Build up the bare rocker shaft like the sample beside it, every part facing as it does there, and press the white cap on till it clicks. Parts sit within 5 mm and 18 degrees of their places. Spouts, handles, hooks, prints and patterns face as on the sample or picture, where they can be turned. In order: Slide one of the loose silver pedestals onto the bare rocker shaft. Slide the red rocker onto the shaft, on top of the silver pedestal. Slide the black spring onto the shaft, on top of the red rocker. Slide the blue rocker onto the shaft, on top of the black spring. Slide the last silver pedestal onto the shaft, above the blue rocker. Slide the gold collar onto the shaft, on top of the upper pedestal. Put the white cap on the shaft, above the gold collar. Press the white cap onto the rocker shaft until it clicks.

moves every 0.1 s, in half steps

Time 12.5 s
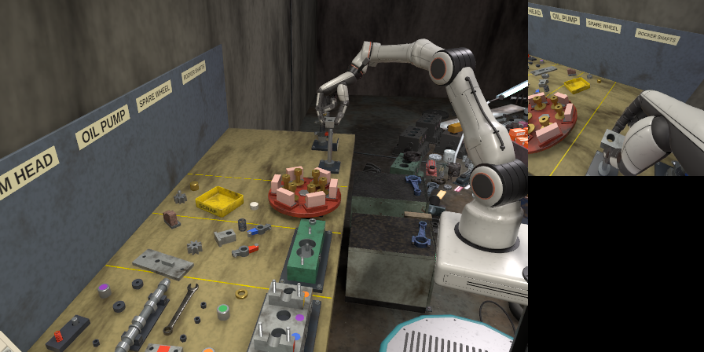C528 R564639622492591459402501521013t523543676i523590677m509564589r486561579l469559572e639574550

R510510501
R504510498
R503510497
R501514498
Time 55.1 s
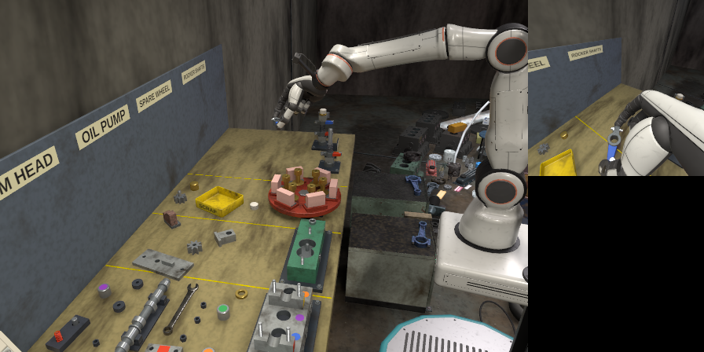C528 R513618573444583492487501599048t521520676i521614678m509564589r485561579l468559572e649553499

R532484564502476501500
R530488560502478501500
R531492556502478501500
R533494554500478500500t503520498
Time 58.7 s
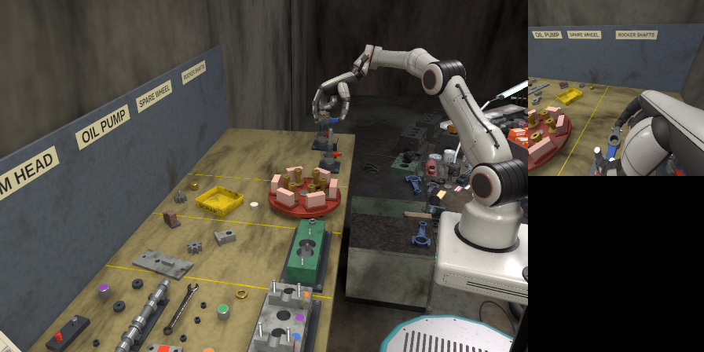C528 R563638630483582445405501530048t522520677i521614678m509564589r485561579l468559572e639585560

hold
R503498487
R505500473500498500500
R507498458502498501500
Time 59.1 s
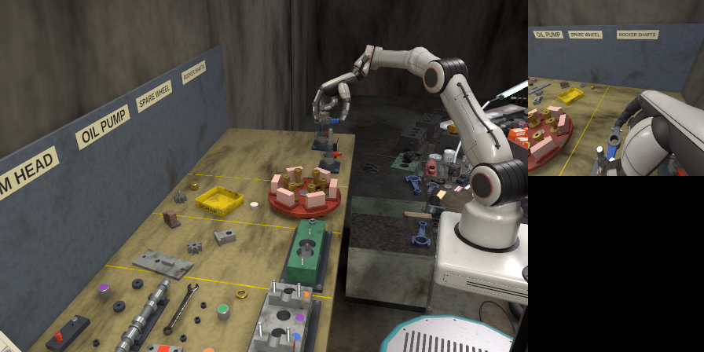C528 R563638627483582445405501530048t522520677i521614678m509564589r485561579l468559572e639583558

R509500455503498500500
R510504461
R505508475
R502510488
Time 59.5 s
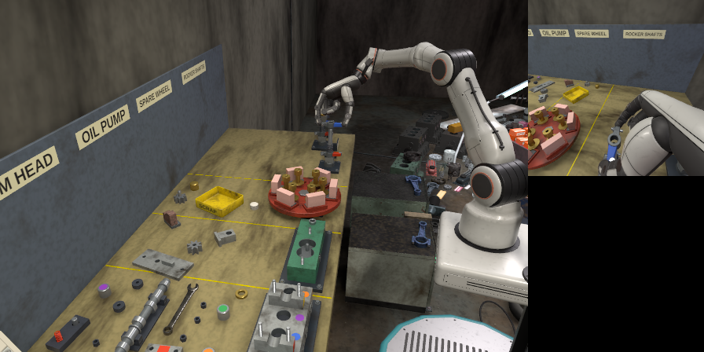C528 R564640620483583446404500529048t522520677i521614678m509564589r485561579l468559572e641575551

R502510494
R503512497
R501516498
R501530498
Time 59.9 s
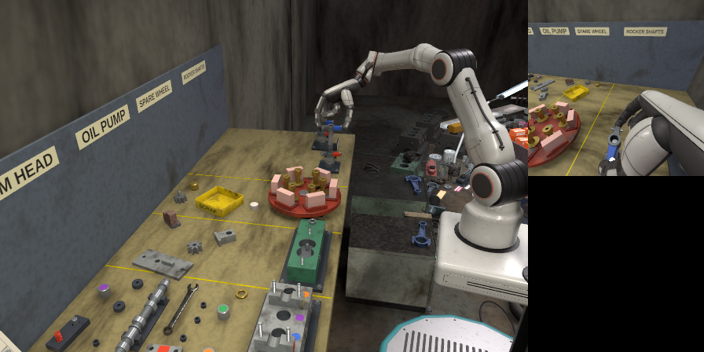C528 R565643620484583446404500529048t521520677i521614678m509564589r485561579l468559572e641576552

R501544498
R501550498
R503548497
R503532497
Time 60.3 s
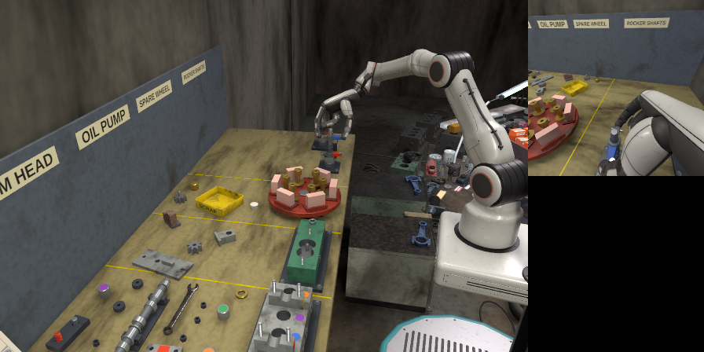C528 R565654620484582446404500529048t521520677i521614678m509564589r485561579l468559572e640578554

R501518498
R501506498
hold
hold
hold
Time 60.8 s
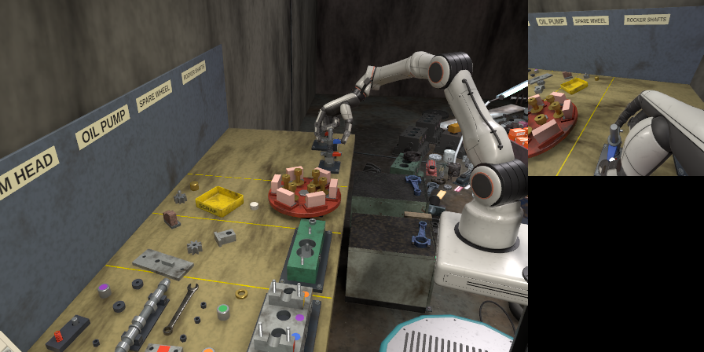C528 R565656620484583446404500529048t521520677i521614678m509564589r485561579l468559572e640578554

hold
R501500496t500510499i501490499
R501502496t500499500i500499500
Ri500501500
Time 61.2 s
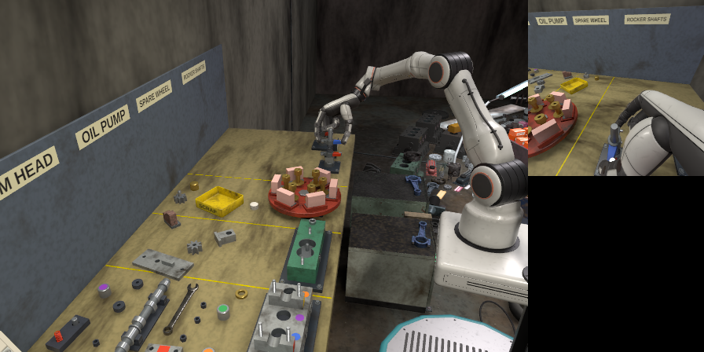C528 R564657620484583446404500529050t521518677i521615678m509564589r485561579l468559572e640578554

R501498498t500499500i500501500
Rt500499500i500502500
Rt500498500i500503500
Rt500493500i500507500m500499506r500498505l501498504
R503486497t500494500i500505500m500499508
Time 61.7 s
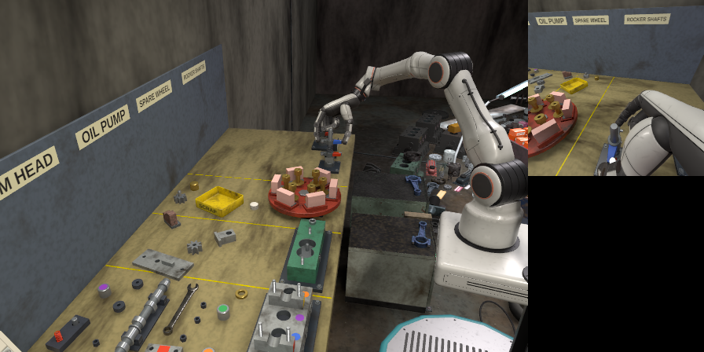C528 R565657620484583446404500529057t521513677i520621678m509563592r485560582l469558574e640578554

R501470496t500496500i501502500m500499508r500498510l501497508
R495452490502502501500m500500508r500498507l500499505
R487440481500504500500m500499508r500500505l501499503
R471432460500508500500r500500503l501500502
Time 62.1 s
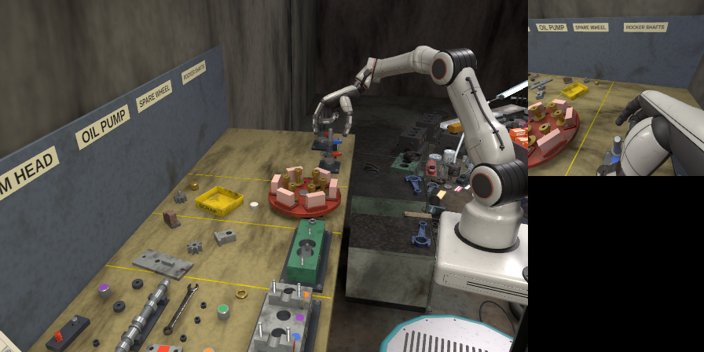C528 R563648618483583446405500531059t521511677i521621678m509562602r486558590l469556580e640575551

R456432441500514500500t500501500r500500503l501500502
R446440428500516500500m500500501r500500503l501500502
R441448424500518500500m500500501r500499502l501500503
R437460423500518500500r500499502
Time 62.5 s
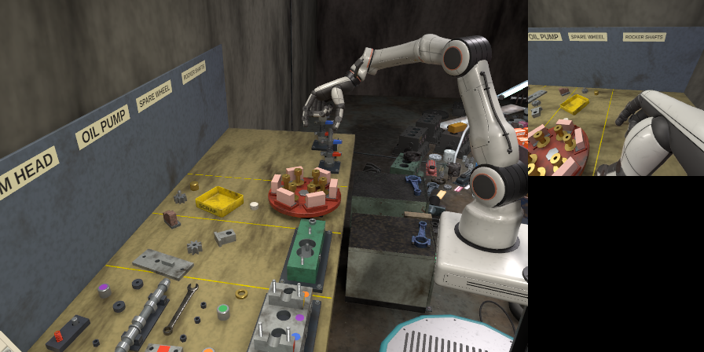C528 R549634602476582449410501543059t521512677i521621678m509562605r486557593l470556583e641564535

R434466420500518503500
R434474420500516503500
R434478420499516502500
R432482419499518502500
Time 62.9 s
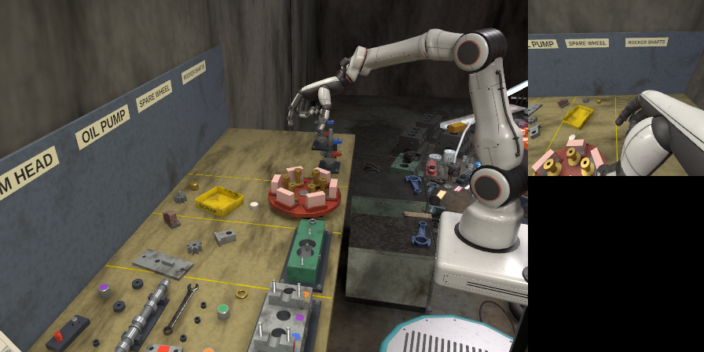C528 R534629585469582452416501554058t521512677i521621678m509562605r486557594l470556584e642558521

R432486416502518501500
R433490415502518501500
R434494417500518503500
R434498417500516503500
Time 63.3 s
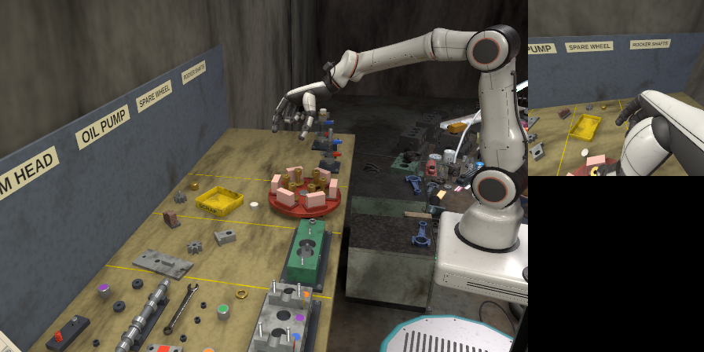C528 R518628568463582456424500565058t521512677i521621678m509562605r486557594l470556584e644555509

R434502417499516502500
R435506416499518502500
R436510414500518503500
R441516418502516501500
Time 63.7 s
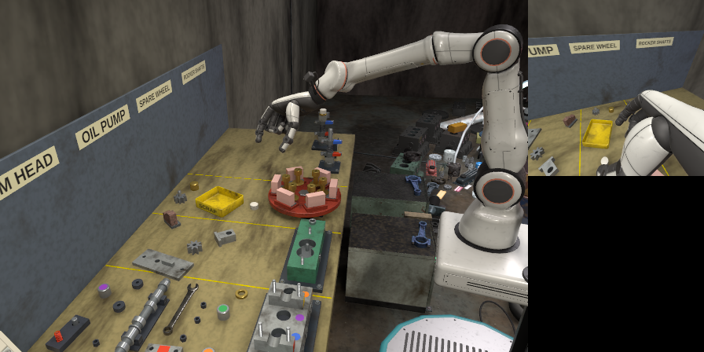C528 R505630552458581460432500573058t521512677i521621678m509562605r486557594l470556584e644554504

R446518428500514500500
R452522433499514502500
R460522442499512502500
R464522443499512502500
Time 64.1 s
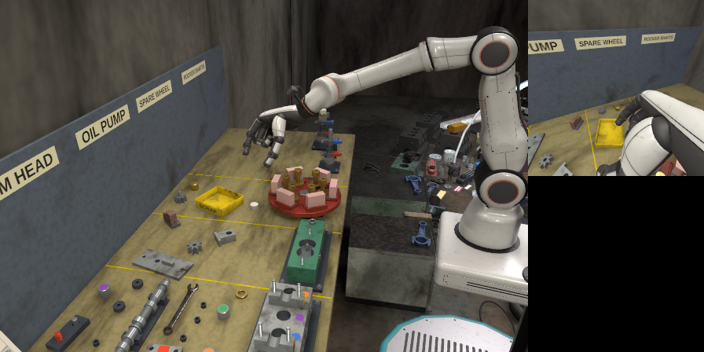C528 R494635537454582465440500580058t521512677i521621678m509562605r486557594l470556584e640554502

R466524447499512502500
R469528447499512502500
R472530450499512502500
R472534450499510502500
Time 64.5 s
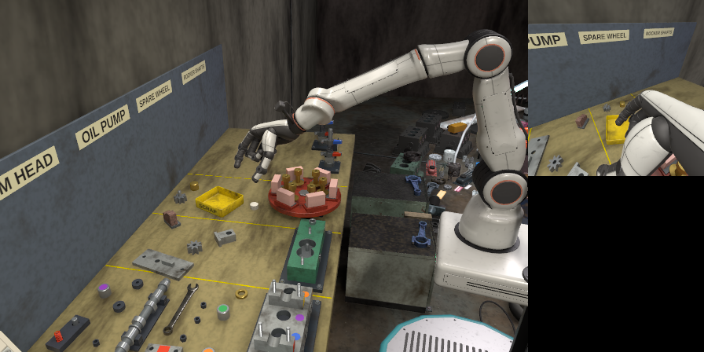C528 R486642525451581470448500585058t521512677i521621678m509562605r486557594l470556584e634556500

R473542448499512502500
R476546448499512502500
R479552448500512503500
R480570443500512500500
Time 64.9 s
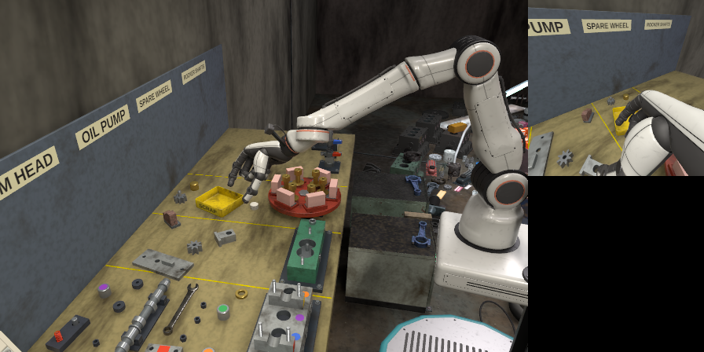C528 R480653513448581474455500589058t521512677i521621678m509562605r486557594l470556584e626558497

R484580445500512500500
R491574455499508502500
R497558469499504502500
R501540480499502502500
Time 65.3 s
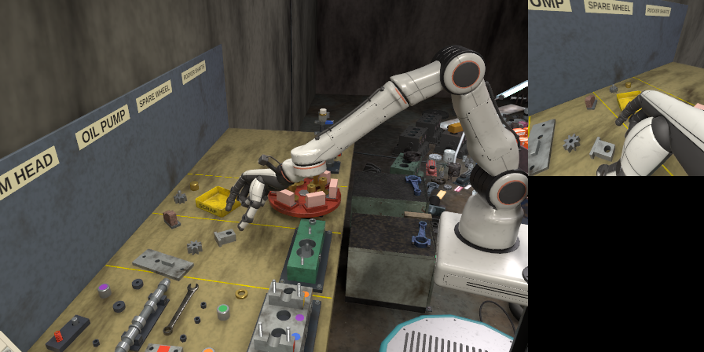C528 R477669505446581477460500592058t521512677i521621678m509562605r486557594l470556584e617563493

R502520491
hold
R503498500
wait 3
R503498503
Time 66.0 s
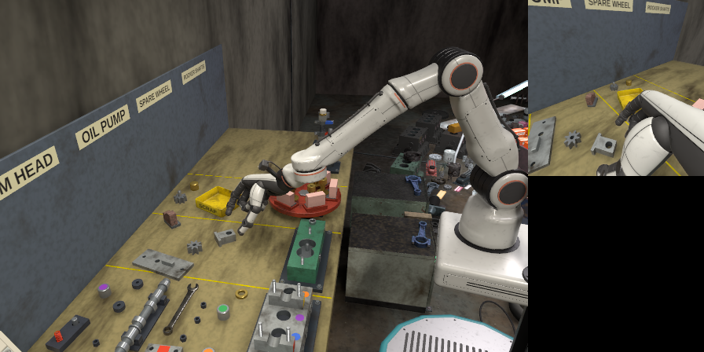C528 R477670504446581477460500592058t521512677i521621678m509562605r486557594l470556584e615564493

R503498505
R505498507
hold
hold
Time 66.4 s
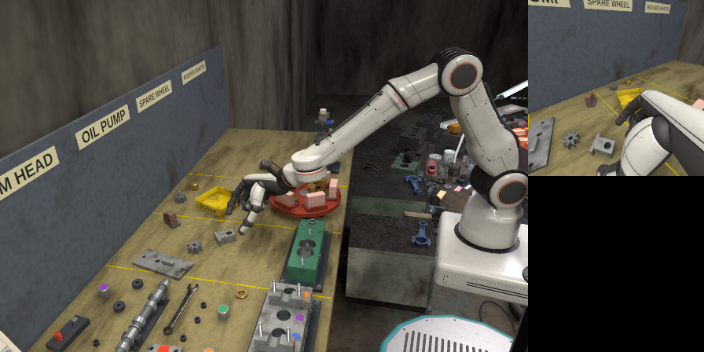C528 R477671504446581477460500592058t521512677i521621678m509562605r486557594l470556584e615564493

Ri500499500
R500498500t500506500i500493500
R494502500t500512500i500488500
R490508499t500512500i500488500
R487514500500502500500t500511500i500488500
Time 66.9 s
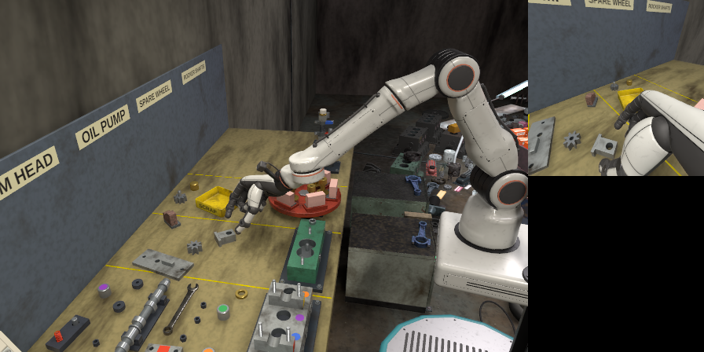C528 R475672504446581477460500592041t521523677i521609678m509562605r486557594l470556584e614565493

R484520500t500509500i500488500
R482524500t500509500i500495500
R487526500t500508500i500495500
R492524501t500503500i500497500
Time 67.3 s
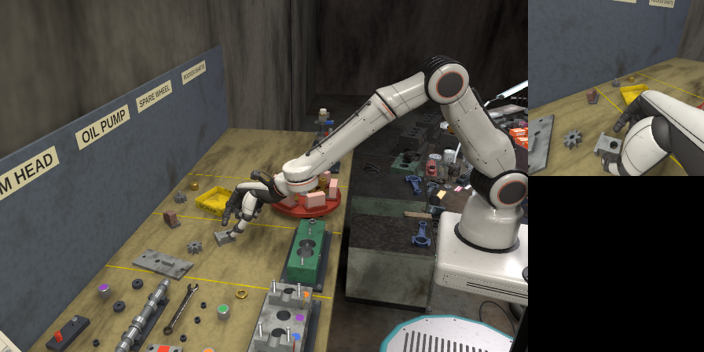C528 R472678504446581477461500592026t521534677i522601678m509562605r486557594l470556584e608568493

R497522500502500501500i500498500
R500522500t501508498i501491498m500500498r500501497l500500498
R500514500t500503499i500497499m499500500r500500499l500499500
R502508501t501509498i501491498m500500497r500501497l500500498
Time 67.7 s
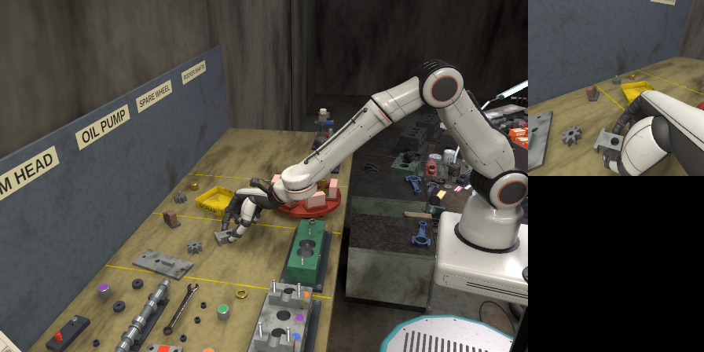C528 R471682504446581478461499592019t522538675i522595677m509561604r486557593l469555584e605570492

Rt500497501i499503501m500500501r500500501l501500501
Rt500502500i500498500m500501500r500501500l501500500
Rt499495501i499505501m500500502r500500502l501500502
Rl500500501
Rt499500501i499500501
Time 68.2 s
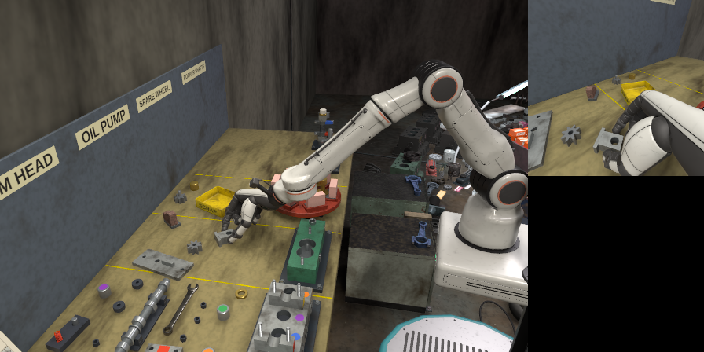C528 R471683504446581478461499592021t521537676i522597678m509562605r486557594l470555585e605571492

Rt500504501i500493501
Ri500491500
Rt500505500i500494500
Rt500502500
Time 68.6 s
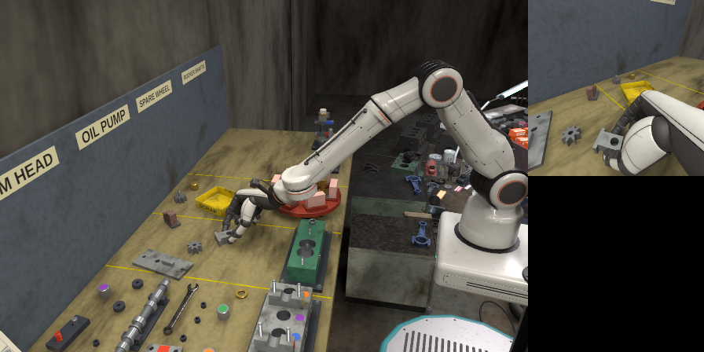C528 R471683504446581478461499592015t521540677i522591679m509561605r486557594l470555585e605571492

Rt501511497i501489497m500500499r500500498l501500498
Rt502520494i503479493m500500496r500500496l501500496
Rt502525492i504474491m500500495r500500496
Ri504476492m500500495r500500496l501501496
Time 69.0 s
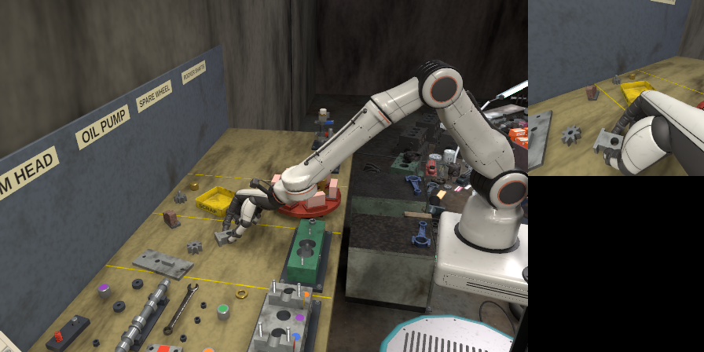C528 R471683504446581478461499592012t521542676i522589678m509562602r486557590l470555581e605571492

Rt502526492i504474491m500500495r500500496l501501496
Rm500500496r500500496
Rt502525492i504475491m500500496r500501496l500501497
Rt502524492m500500496r500501496l500501497
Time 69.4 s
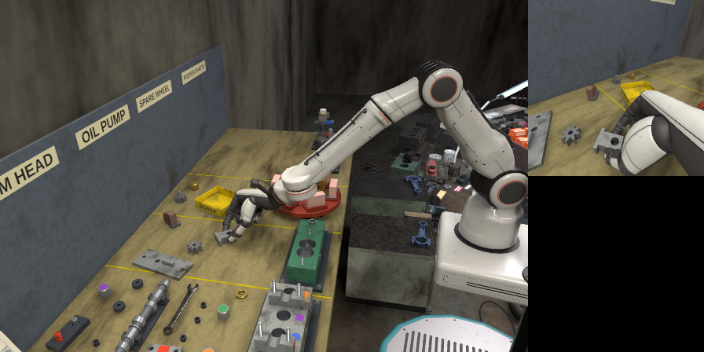C528 R471683504446581478461499592012t521542676i522589678m509562596r486557586l470557577e605571492

Rt503523493i504476492m500500496r500501496l500501497
R503486500m500500496r499501496l500501497
R504474501t503524493m500501496
R505452504500502500500
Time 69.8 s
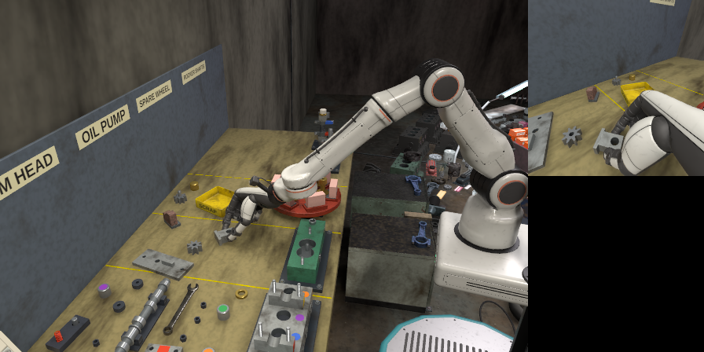C528 R471680504446581478461499592012t521542676i522589678m510562591r486558581l469558573e606570492

R509436508500506500500m500502498r500502499l500501499
R517422514500516500500
R527424523500526500500t502523493i504477492r500502499
R537430531500532500500
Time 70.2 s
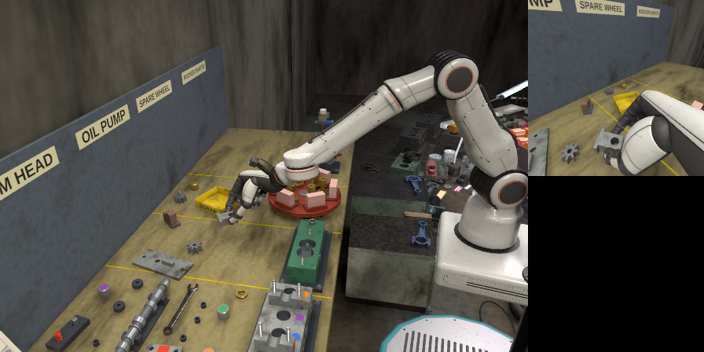C528 R474666507443581484472499596013t521542676i522589678m510564589r486560580l469559572e614565492

R544442540500534500500
R549454547500536500500
R555460552500538500500
R560468556500538500500
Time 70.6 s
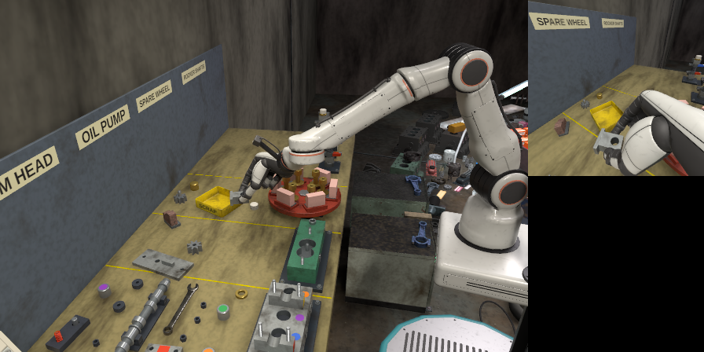C528 R483656516441581497495499600013t521542676i522589678m510564589r486561580l469559572e620561491

R560474559500538500500
R559478561500538500500
R560478562501538498500
R560478562501538498500
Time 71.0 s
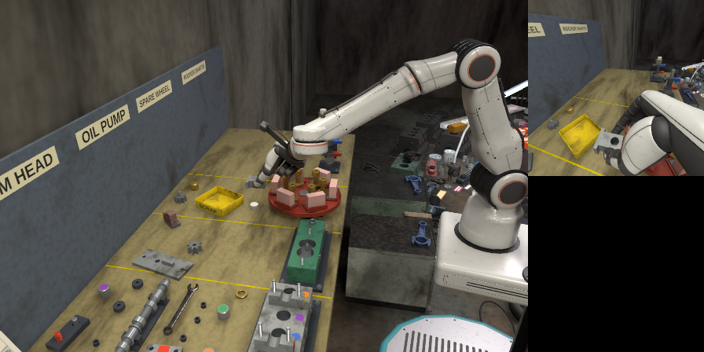C528 R497650531443581515525500597013t521542676i522589678m510564589r486561580l469559572e624559492

R560480562500538500500
R560484562500538500500
R560484562501540498500
R561482565501540498500
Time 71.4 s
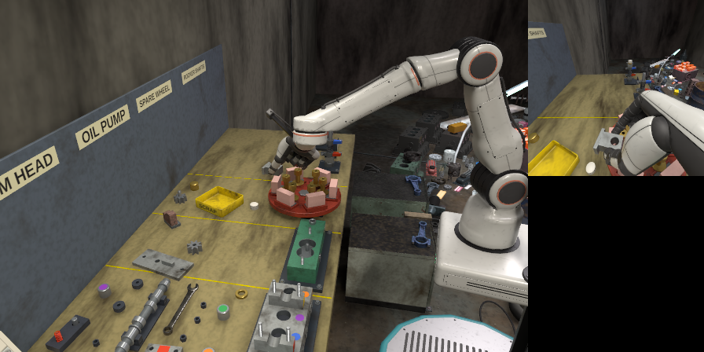C528 R510646544449581530551500586013t521542676i522589678m510564589r486561580l469559572e626559494

R559484563501538498500
R558484565500538500500
R556484564502540501500
R559484566503540500500
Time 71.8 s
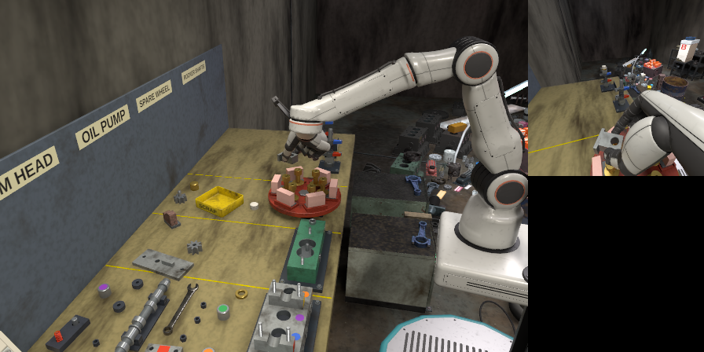C528 R523643558459581543573501568013t521542676i522589678m510564589r486561580l469559572e625559497

R559484563501538498500
R559484563501538498500
R558486565501538498500
R558486565501540498500
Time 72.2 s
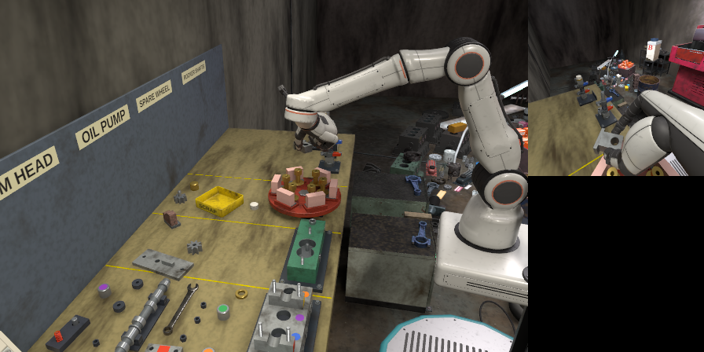C528 R535641570471581551587500549013t521542676i522589678m510564589r486561580l469559572e623560501

R558484568503540500500
R556486566503538500500
R558486565503538500500
R558486565501538498500
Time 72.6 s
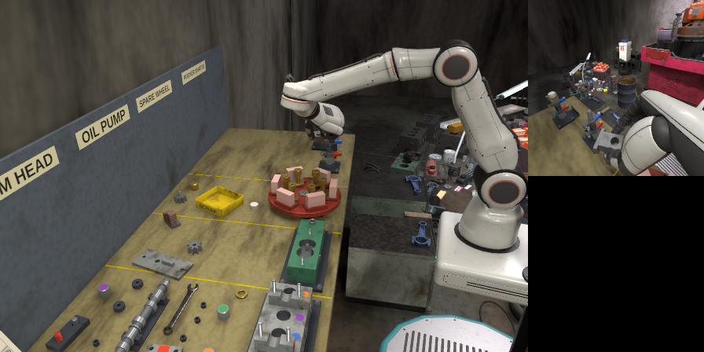C528 R549637586489581558598500519013t521542676i522589678m510564589r486561580l469559572e620562507

R559484566501538498500
R558486565501538498500
R558486565503538500500
R552488560503534500500
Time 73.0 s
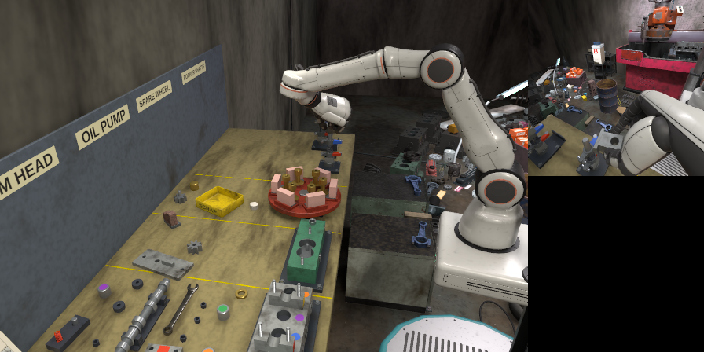C528 R562635600506581558600500491013t521542676i522589678m510564589r486561580l469559572e616566516

R544490548501528498500
R531492532501518498500
R520494520503512500500
R509496508t504523493i504476492
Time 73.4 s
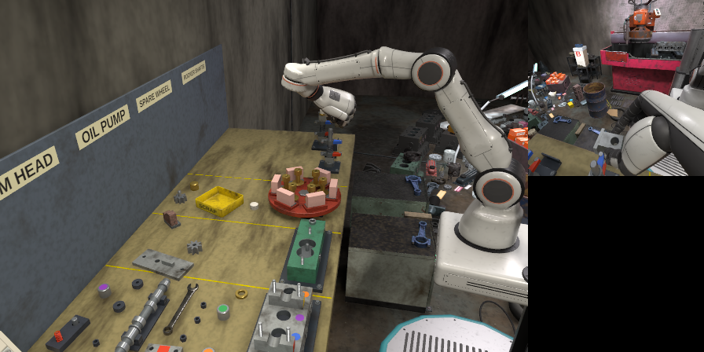C528 R570633608515581557597500475013t521542676i522589678m510564589r486561580l469559572e615569522

hold
R503498500500500500500
hold
hold
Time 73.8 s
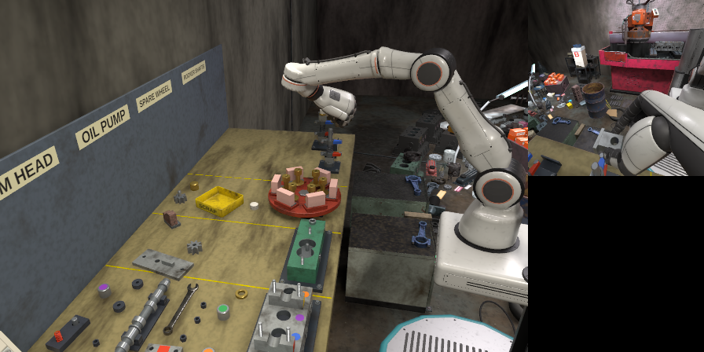C528 R570633608515581557597500475013t522542676i522589678m510564589r486561580l469559572e614569522

hold
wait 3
R501498496
hold
hold
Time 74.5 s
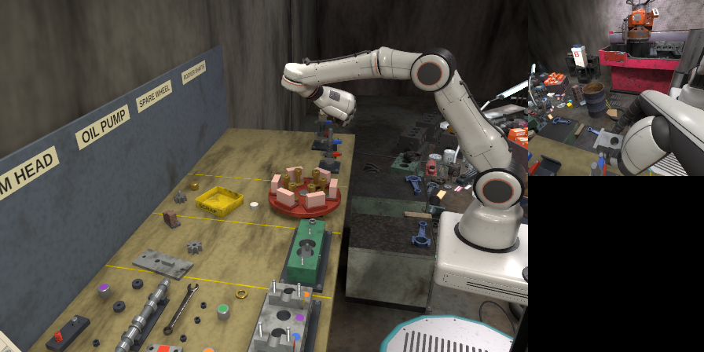C528 R570633608515581557597500475013t522542676i522589678m510564589r486561580l469559572e615569522

hold
R498502509
R492506519
R484512531503500500500
R479514540
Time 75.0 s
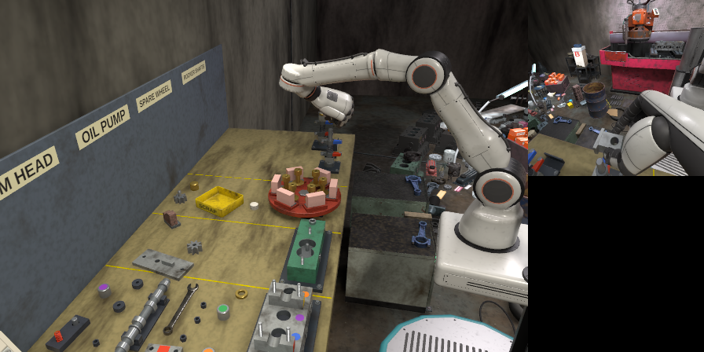C528 R568634611515581557597500475013t522542676i522589678m510564589r486561580l469559572e612572525

R479516540503500500500
R483514533503500500500
R488512521
R495512509
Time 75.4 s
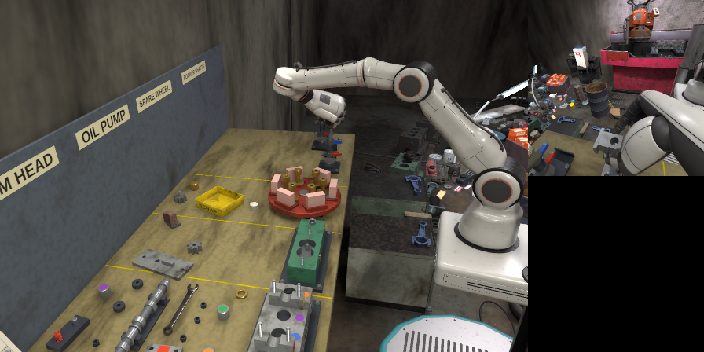C528 R564639619516580558597499474013t522542676i522589678m510564589r486561580l469559572e606579530

R502510501
R503510500
R501514498
R501522498
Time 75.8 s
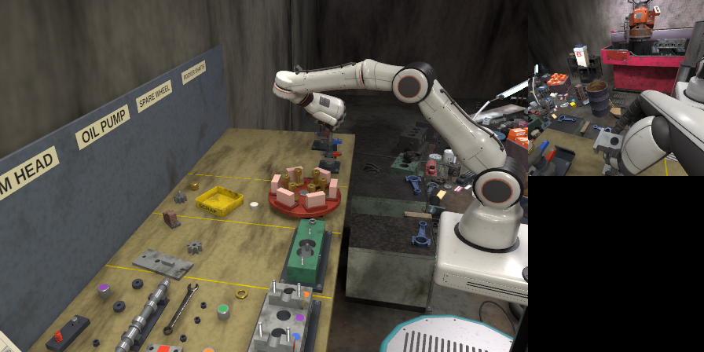C528 R564642620516579559597500474013t522542676i522589678m510564589r486561580l469559572e606580530

R501534498
R501540498
R501532498
R501518498
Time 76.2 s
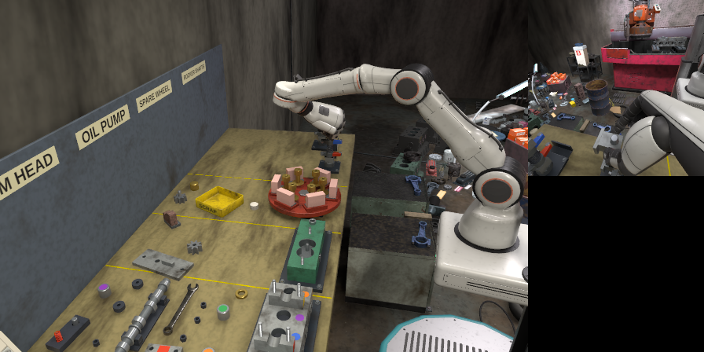C528 R563650620516579559597499474013t522542676i522589678m510564589r486561580l469559572e605581530

hold
hold
hold
R503498500t502520494i502482494
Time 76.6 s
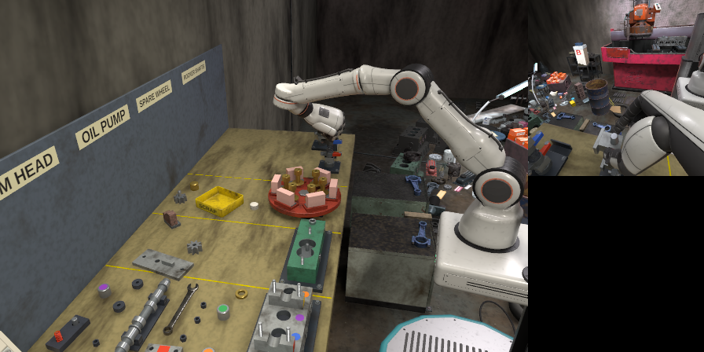C528 R563651619516579559597500474013t522542676i522589678m510564589r486561580l469559572e605581530

Rt502515496i501488497m500500501
Rt501496502i499511503m500498504r500500501l500500501
Rt499463503i498539503m499499505r500500505l501498503
Rt497450501i499546501m499499508r500495507l501498504
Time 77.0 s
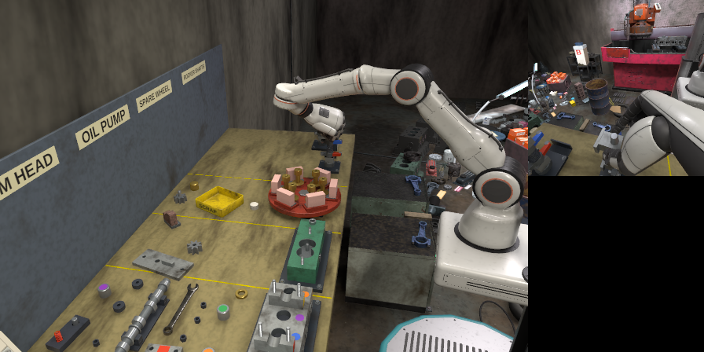C528 R563651620516579559597500474028t522534679i521603682m509563592r486560581l469559574e605581531

Rt500455498m499499512r500498507l501498506
Rt501476496i502524495m500499511l500499505
Rt501488497r500500503l500499503
Rr500500503l500500502
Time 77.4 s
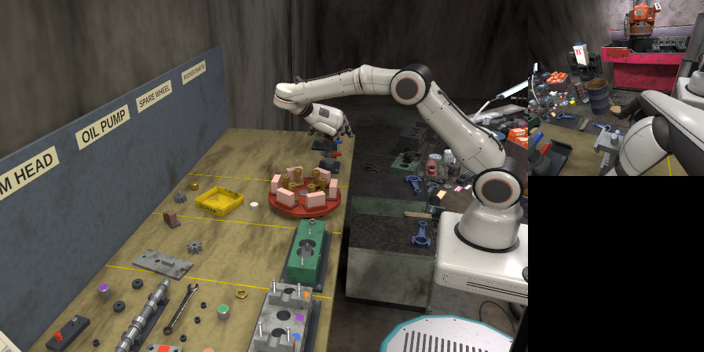C528 R564651620516579559597500474092t521489677i521643678m509561604r486558588l469557579e605581531

R501496498t500503500i500495501r500499505l501499505
R501488498t500511501i499488501
R501474498t500512501i499488501
R499456489500496500500t500512500i500492499
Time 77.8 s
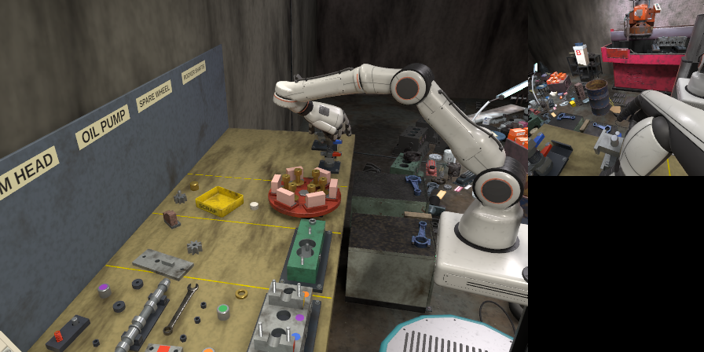C528 R563648620516579559597500474081t521496677i521634679m509562605r486557593l470555585e605581530

R494444474497490500500t500511500i500492499
R483440449494480500500t500511500i500490500
R473442427492470501500t500512500i500489500
R467454412492466501500t500511500i500488500
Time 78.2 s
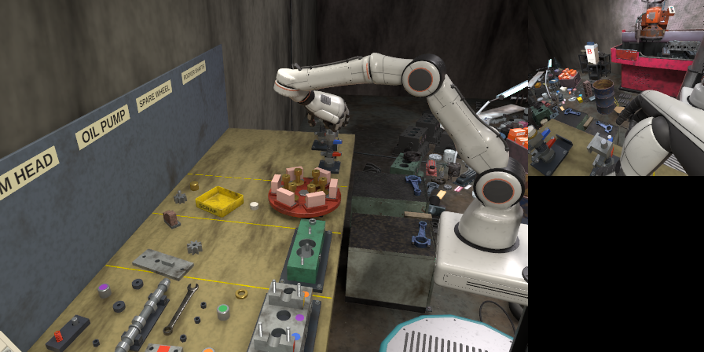C528 R559636609507582557599499489062t521509677i521623678m509562605r486557594l470555585e611572522

R466468408489466501500t500510500i500489498
R463484405488466498500t500509497i500489490
R461492404490466499500t500509491i501488481
R463500405490468499500t501510483i502490481
